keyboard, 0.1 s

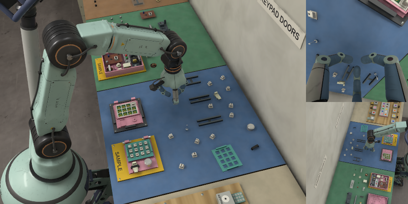R 25 881 817, 0 100 2, -13 -2 99, 22, tips 0 -19 133, 16 10 132, -16 9 132. Base. Camera 936, -5 74 67, 100 6 0

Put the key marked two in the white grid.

> d27 f1 s2 e1
